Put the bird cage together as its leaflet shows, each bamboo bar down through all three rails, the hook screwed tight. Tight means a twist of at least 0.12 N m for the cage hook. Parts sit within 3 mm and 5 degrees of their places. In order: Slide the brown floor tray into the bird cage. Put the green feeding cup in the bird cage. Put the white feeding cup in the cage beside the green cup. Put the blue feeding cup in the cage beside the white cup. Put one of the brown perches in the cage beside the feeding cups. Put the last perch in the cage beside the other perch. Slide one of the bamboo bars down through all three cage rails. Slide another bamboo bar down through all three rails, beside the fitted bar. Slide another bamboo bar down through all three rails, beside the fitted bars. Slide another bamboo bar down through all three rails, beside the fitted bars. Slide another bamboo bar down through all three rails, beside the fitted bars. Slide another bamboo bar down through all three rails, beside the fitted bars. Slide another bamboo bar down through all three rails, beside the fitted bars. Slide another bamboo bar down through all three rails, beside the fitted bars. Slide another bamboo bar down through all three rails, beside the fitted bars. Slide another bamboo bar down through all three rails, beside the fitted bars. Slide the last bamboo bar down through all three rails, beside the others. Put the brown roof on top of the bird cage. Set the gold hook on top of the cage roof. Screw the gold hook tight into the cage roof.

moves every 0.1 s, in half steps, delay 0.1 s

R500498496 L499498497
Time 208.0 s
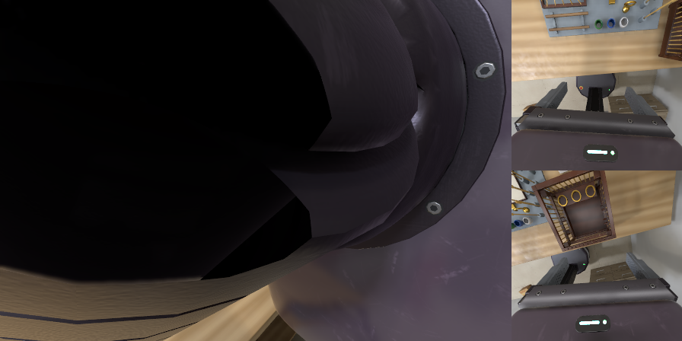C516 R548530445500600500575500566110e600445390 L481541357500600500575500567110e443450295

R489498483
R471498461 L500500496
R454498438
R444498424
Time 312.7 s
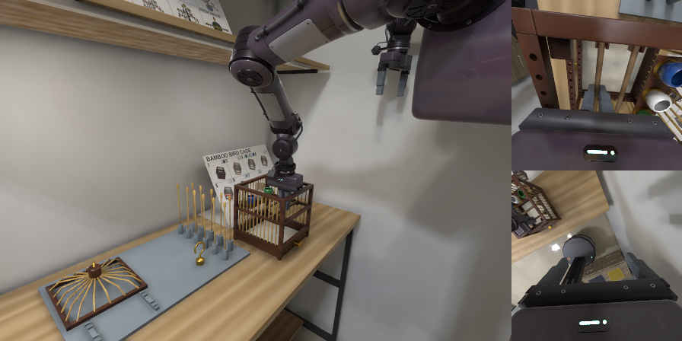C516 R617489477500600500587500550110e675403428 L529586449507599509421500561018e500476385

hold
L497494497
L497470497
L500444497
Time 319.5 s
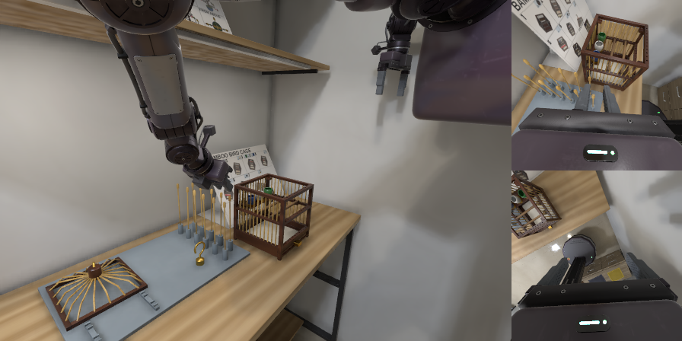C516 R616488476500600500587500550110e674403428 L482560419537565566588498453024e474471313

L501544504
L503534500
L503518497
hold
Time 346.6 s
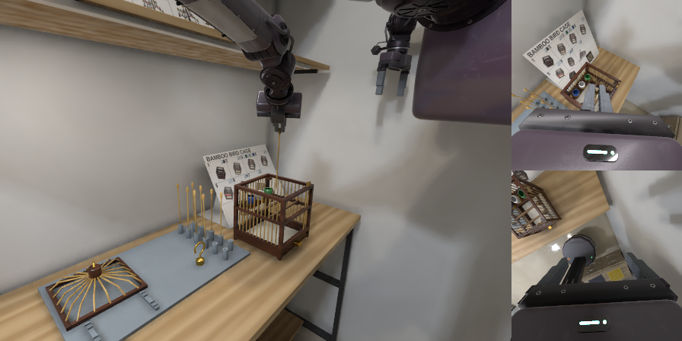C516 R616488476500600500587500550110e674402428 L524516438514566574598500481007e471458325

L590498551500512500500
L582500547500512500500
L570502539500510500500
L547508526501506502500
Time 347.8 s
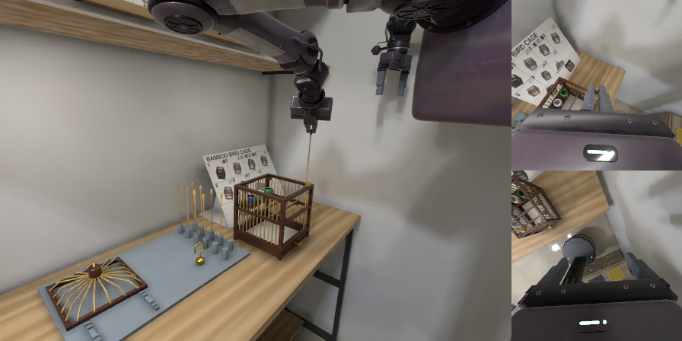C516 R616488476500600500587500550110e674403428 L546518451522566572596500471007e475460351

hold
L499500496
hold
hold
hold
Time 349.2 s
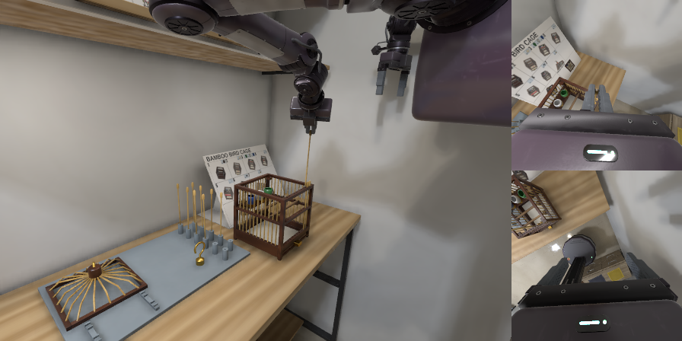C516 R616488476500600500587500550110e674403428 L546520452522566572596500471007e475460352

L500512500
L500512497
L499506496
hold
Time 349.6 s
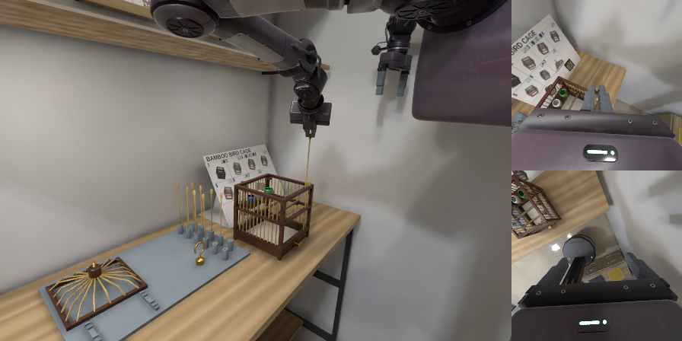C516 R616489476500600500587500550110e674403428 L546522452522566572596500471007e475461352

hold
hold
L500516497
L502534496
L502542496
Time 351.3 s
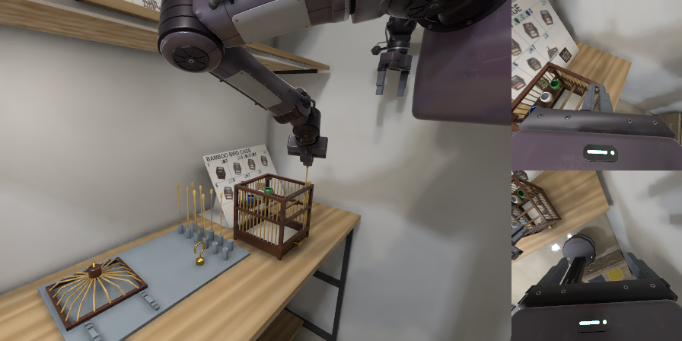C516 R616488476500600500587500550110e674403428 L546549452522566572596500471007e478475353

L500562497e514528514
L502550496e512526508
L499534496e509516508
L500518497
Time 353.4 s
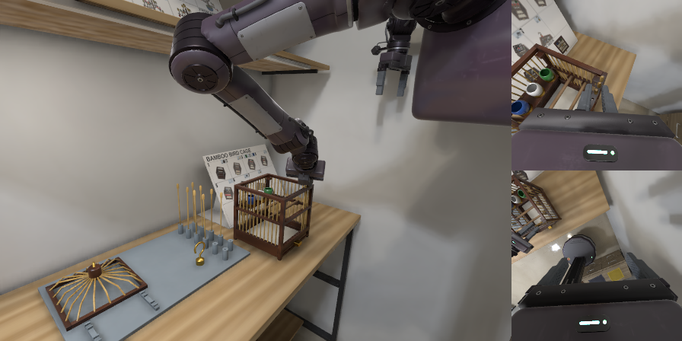C516 R616489477500600500587500550110e674403428 L545560450522566572596500471018e478478352

L417480480500480500500e480478452
L401490482502476499500e483480450
L398494485500476500500e485484450
L398496485500474500500e489484458
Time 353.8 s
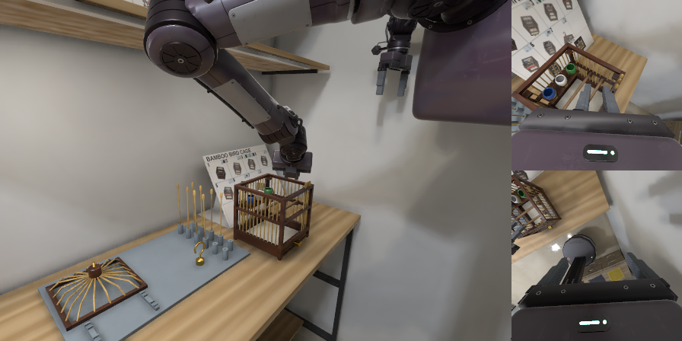C516 R616488476500600500587500550110e674403428 L527555446511566575599500486024e474474340

L399496483500474500500
L399494483500474500500
L399496483500474500500
L399496483500474500500
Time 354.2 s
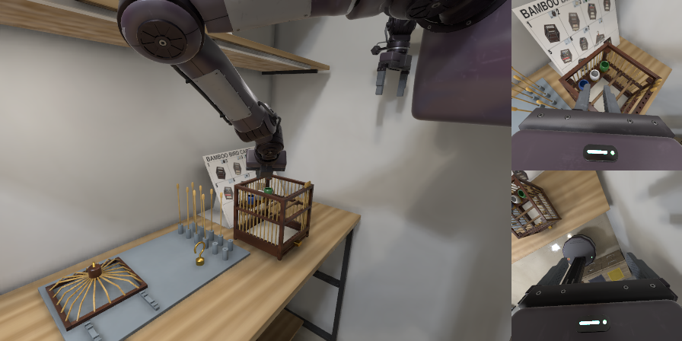C516 R616488476500600500587500550110e674403428 L504555443496566575600499506024e473471331

L402494484500476500500e498488478
L408496484498478501500e497486484
L420496487498480501500e499492493
L443496490501484502500
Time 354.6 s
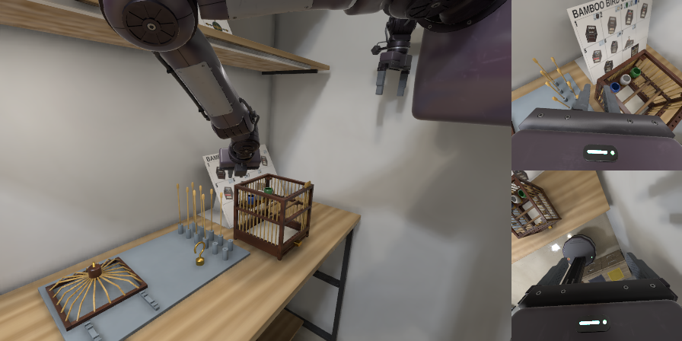C516 R616488476500600500587500550110e674403428 L482554440482566573597500524024e472468326

L464496493501490502500
L482498494500494500500
hold
hold
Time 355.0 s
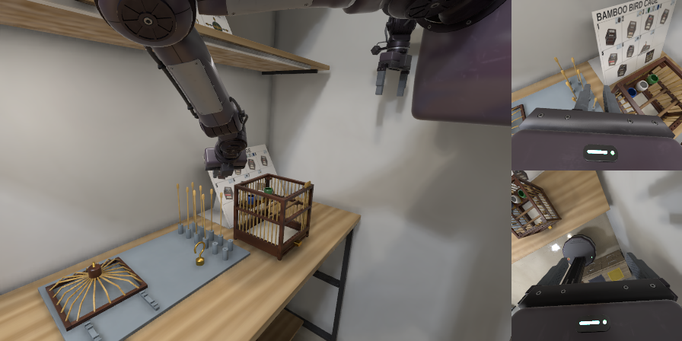C516 R616488476500600500587500550110e674403428 L475554439477566572595500531024e472468325

hold
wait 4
L504498499
hold
L502498499
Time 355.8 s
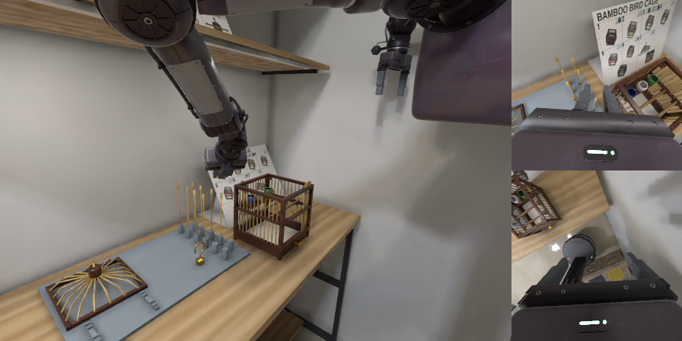C516 R616488476500600500587500550110e674403428 L476554439477566572595500531024e472468325

hold
L502502499
L502520499501500502500
L503542497
L503552497501500504500
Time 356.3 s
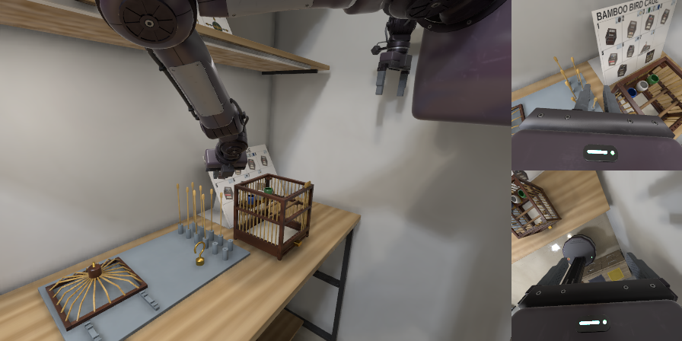C516 R616488476500600500587500550110e674403428 L476557439477566572595500531024e473470327

L504550499
L504542499
L502532499
L500516497e502508519
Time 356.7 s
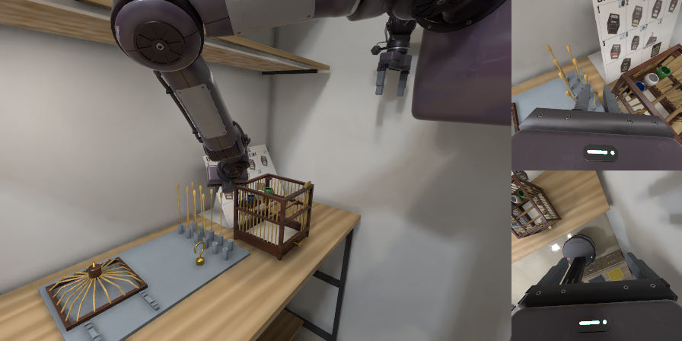C516 R616488476500600500587500550110e674403428 L476568439476565572595502531024e474475331

L502504499
hold
L503498497500500500483
hold
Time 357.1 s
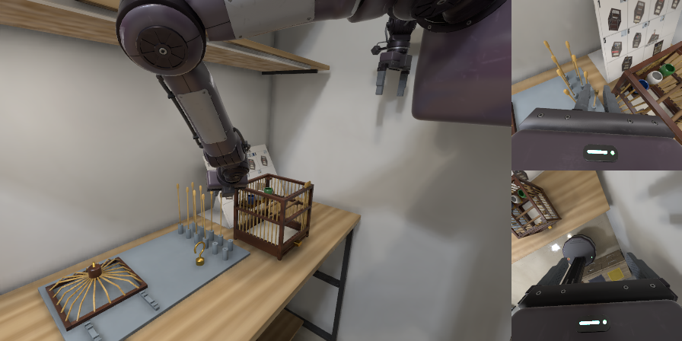C516 R616488476500600500587500550110e674403428 L476569439476565572595502531024e474475332

hold
hold
hold
hold
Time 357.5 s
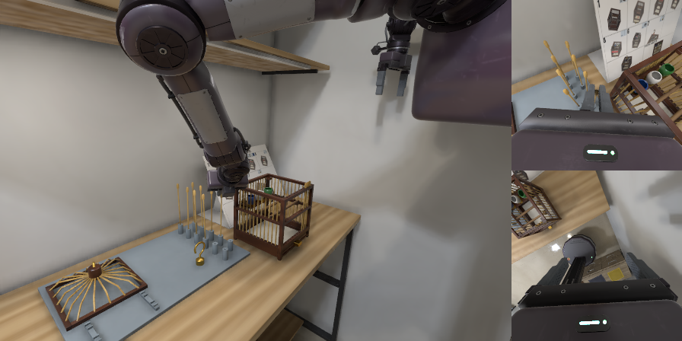C516 R616488476500600500587500550110e674403428 L476569439476565572595502531007e474475332

L500494497500500500497
L500468497
L502438499
L502420499500502500500
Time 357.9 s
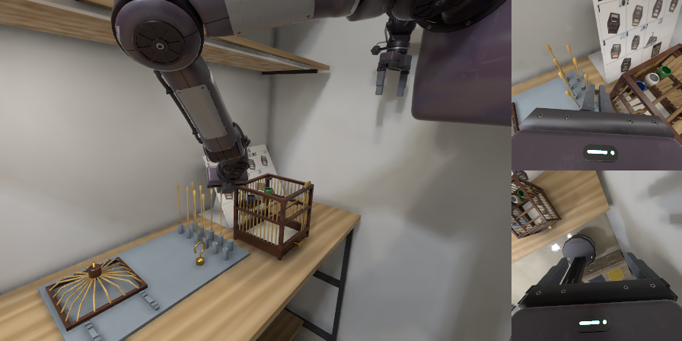C516 R616488476500600500587500550110e674403428 L476562439476565572595501531007e473472328

L504410499500504500500
L512400498500508500500e496460470
L520396496500510500500e498462468
L542404492500514500500e499470467
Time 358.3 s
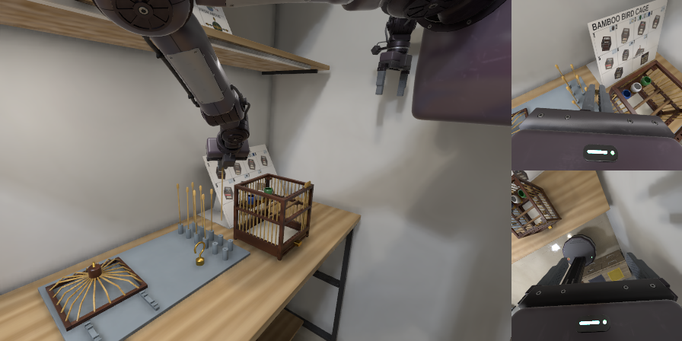C516 R616488476500600500587500550110e674403428 L477544439479565573596501526007e472466322

L564416484499518498500e501474473
L580424482499518498500
L591434483500518500500
L599444492500520500500
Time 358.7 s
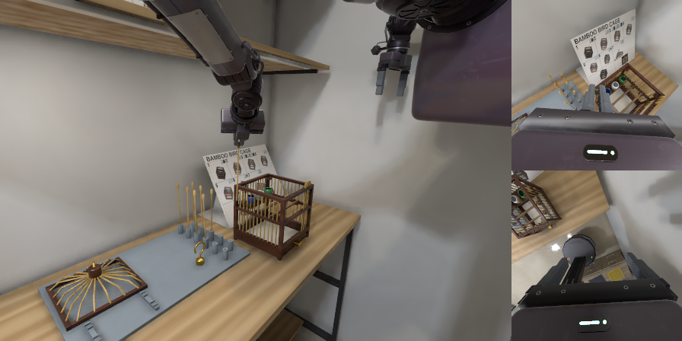C516 R616488476500600500587500550110e674403428 L495524435490565575599501512007e473459314

L602454502499520498500
L605466516499520498500
L607478524499520498500e492492576
L606488533500520500500e496490591
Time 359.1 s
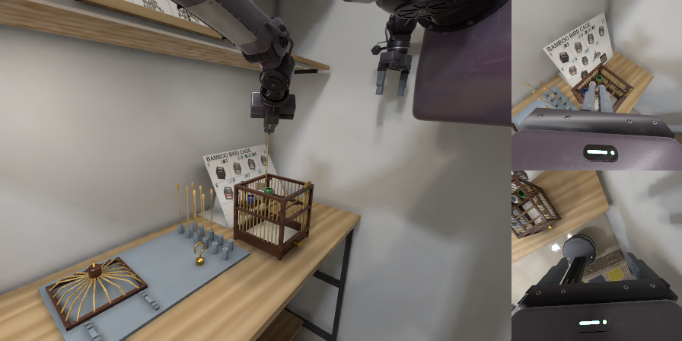C516 R616488476500600500587500550110e674403428 L517517438502566575600500497007e471458325

L605494538500518500500
L597500535499516498500
L586504531499516498500
L559508522500512500500
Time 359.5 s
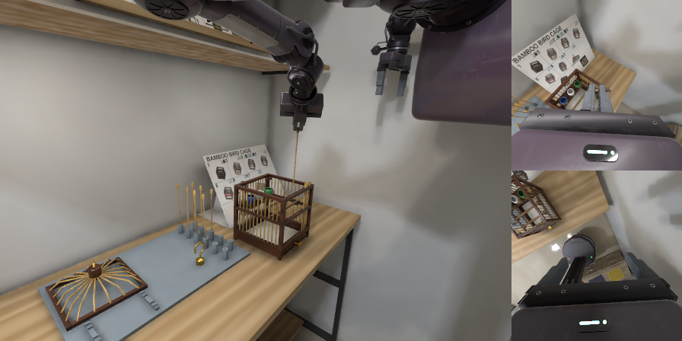C516 R616489477500600500587500550110e674403428 L539517447512566574599500484007e473458345

L534512511
L514508502500502500500
hold
hold
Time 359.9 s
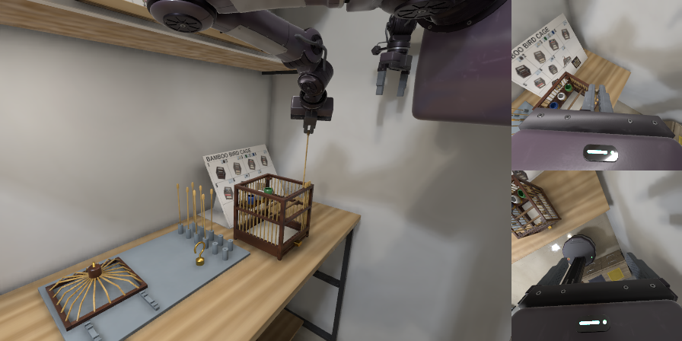C516 R616488476500600500587500550110e674403428 L543519449514566573598500481007e474459350

hold
hold
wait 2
L499500496
hold
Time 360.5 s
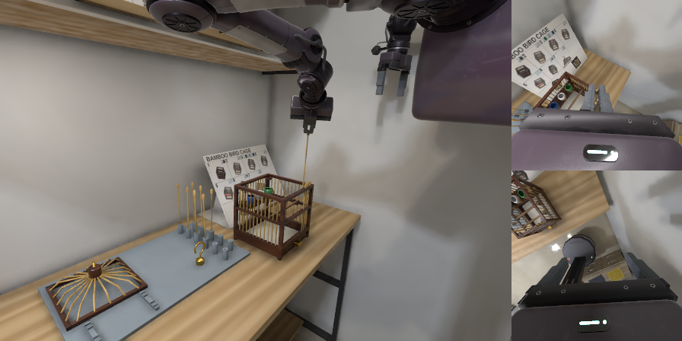C516 R616489477500600500587500550110e674403428 L543519449514566573598500481007e474459350

hold
L500498497
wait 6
L503502500e501498507
L504504502e500496510
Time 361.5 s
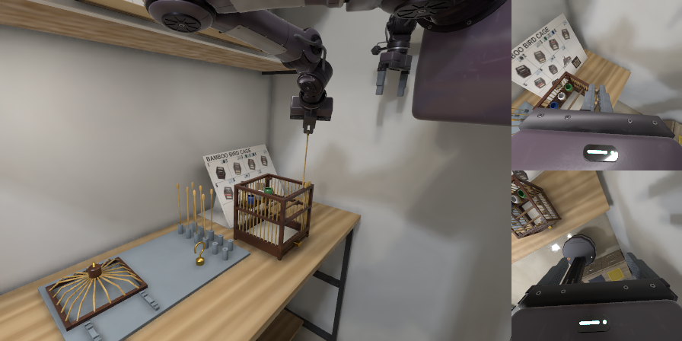C516 R616488476500600500587500550110e674403428 L543519449514566573598500481007e474459350

L504506502
L503510500
L502512499
L500512497
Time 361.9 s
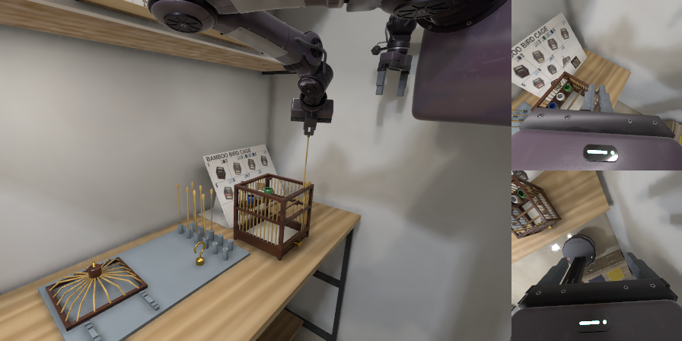C516 R616489477500600500587500550110e674403428 L544521450514566573598500481007e475460351

hold
hold
hold
L499516496
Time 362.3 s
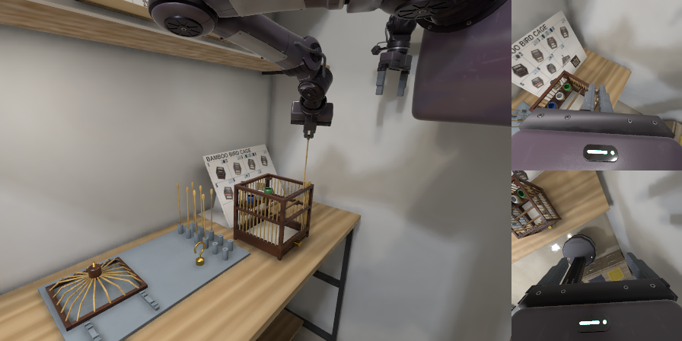C516 R616488476500600500587500550110e674403428 L544522449514566573598500481007e475461351

L499536496
L497542497502500499500
L499540496
L499536496
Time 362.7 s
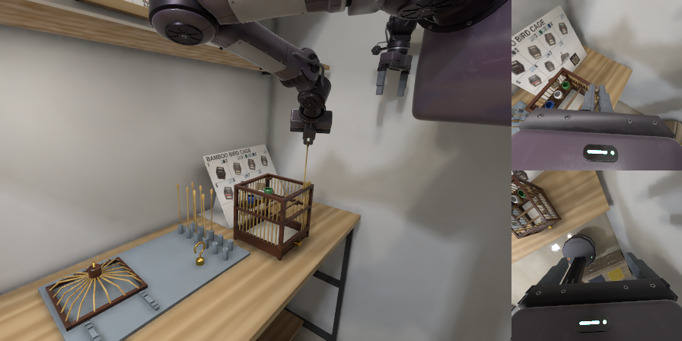C516 R616488476500600500587500550110e674403428 L544530449514566574598500481007e475466350

L500534497e504514505
L500530497e502508506
L500526497
L500524497
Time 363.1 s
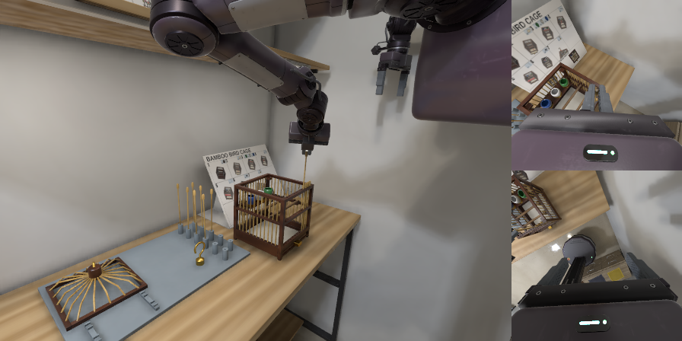C516 R616489476500600500587500550110e674403428 L543537449514566574598500481007e475468351

L500524497
L500524497
L500528497
L500548497
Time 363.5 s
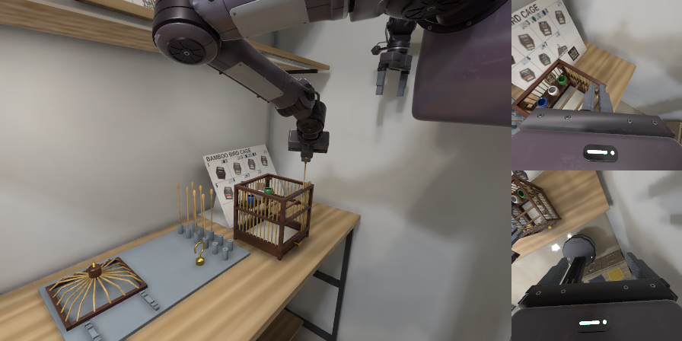C516 R616488476500600500587500550110e674403428 L543543449514566574598500481007e476471351

L500564497e512530511
L500566497e513526516
L500562497e513528513
L500550497e512524511
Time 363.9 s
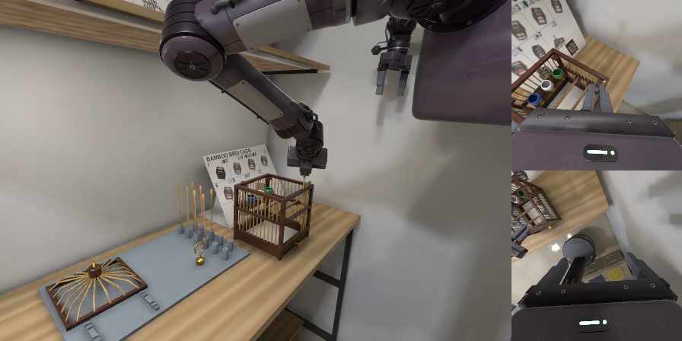C516 R616488476500600500587500550110e674403428 L544556449514566574598500481007e479478354

L500536497
L500516497
L500504497
hold
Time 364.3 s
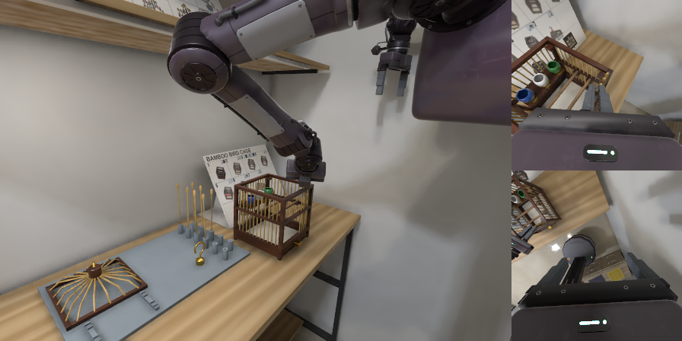C516 R616489476500600500587500550110e674403428 L544563449514566574598500481007e480480355

hold
L500500497500500500511
hold
hold
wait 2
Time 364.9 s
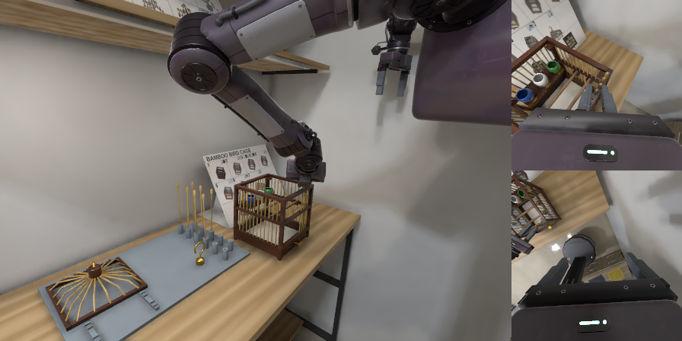C516 R616489476500600500587500550110e674403428 L544563449514566574598500481018e480480355

hold
L495484491501498502506
L487460477
L459456471500492500500
L419472476502480499500e477472449
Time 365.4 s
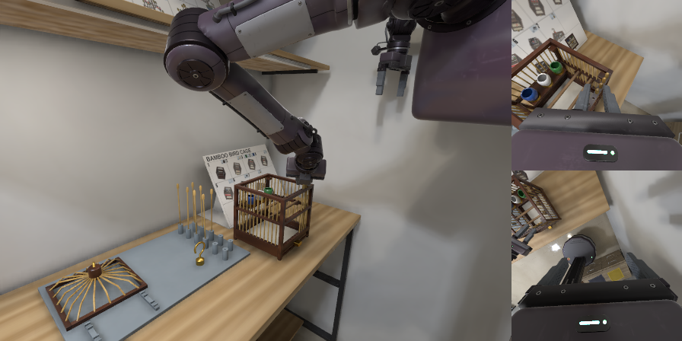C516 R616489477500600500587500550110e674403428 L541558447513566574598500483024e477477349

L393488479502474499500e483476450
L387494481500472500500
L387496481500470500500
L388496482500470500500
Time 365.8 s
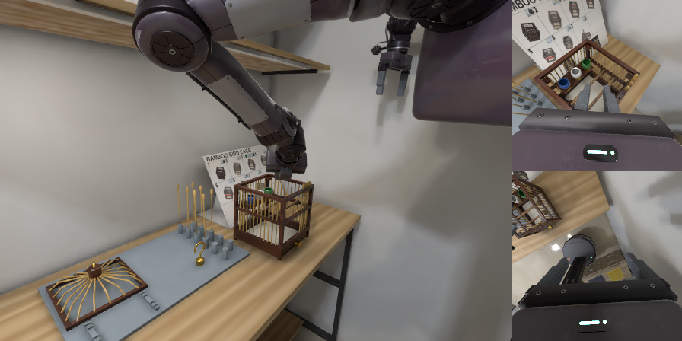C516 R616488476500600500587500550110e674403428 L518555442498566575600500503024e473472336

L388496482500472500500e494482464
L390496481500472500500
L387494481500470500500
L388496479500470500500
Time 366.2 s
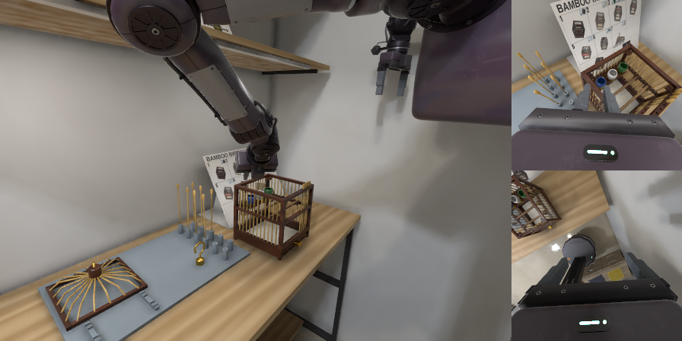C516 R616488476500600500587500550110e674403428 L493555439482566573597499525024e472469327

L392496481500472500500
L402496481498474501500e498488491
L421496484500480500500
L446496490500486500500
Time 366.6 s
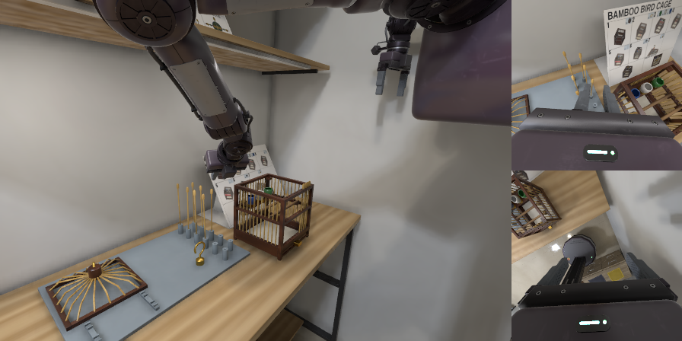C516 R616488476500600500587500550110e674403428 L470554435467566568590500544024e472467323

L471496493500492500500
L490496498500496503500
hold
L503500497500500500500
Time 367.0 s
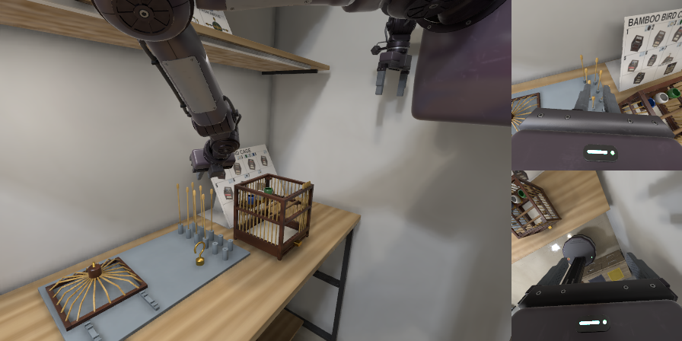C516 R616488476500600500587500550110e674403428 L464554434463566566587500549024e472467323

L503500497
hold
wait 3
L504498499
hold
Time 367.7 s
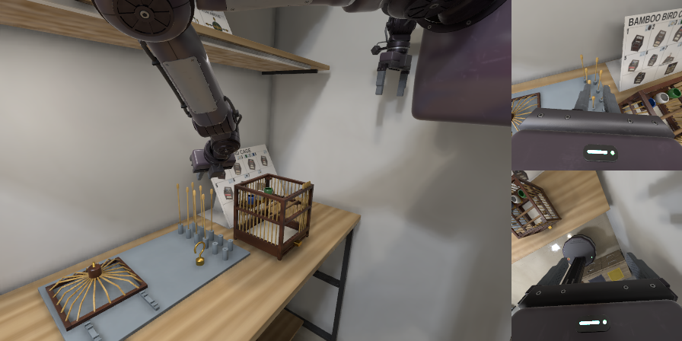C516 R616488476500600500587500550110e674403428 L464554434463566566587500549024e472467323

hold
hold
L499520498
L496544498502500499500
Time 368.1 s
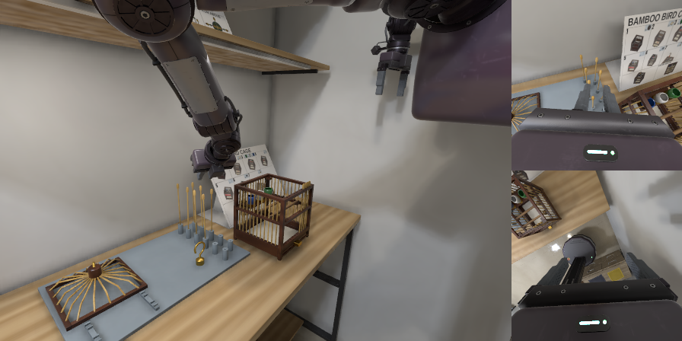C516 R616488476500600500587500550110e674403428 L464556434463566566587500549024e472468324

L496552498
L496546498502500499500
L499540498
L502530499502500499500e502510522
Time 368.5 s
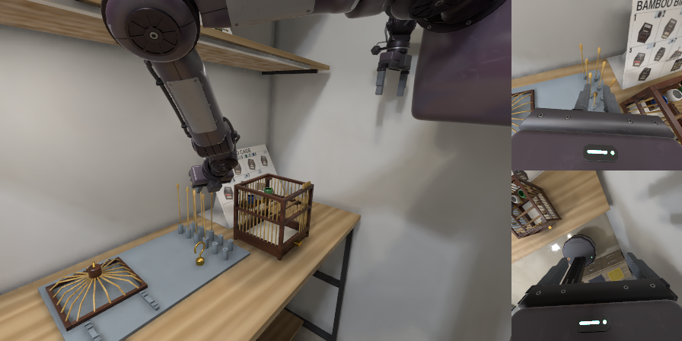C516 R616488476500600500587500550110e674403428 L463567434464566566587498549024e473473328

L502516499
hold
hold
L503498497500500500483
hold
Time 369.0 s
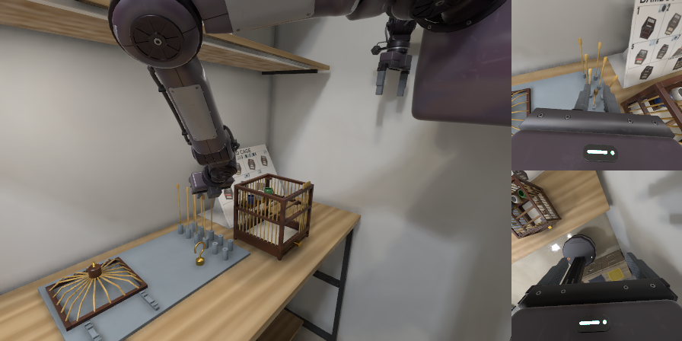C516 R616488476500600500587500550110e674403428 L463569434465566567587498549024e473473329

hold
hold
hold
hold
L500494497500500500497
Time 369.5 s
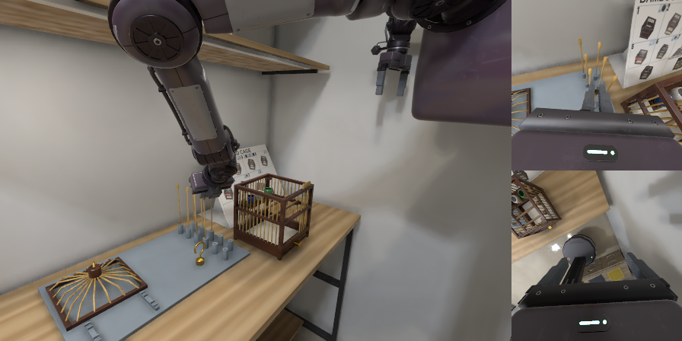C516 R616488476500600500587500550110e674403428 L463569434465566567587498549007e473473329

L500472497
L502444499
L509426498500504500500
L517418496500508500500
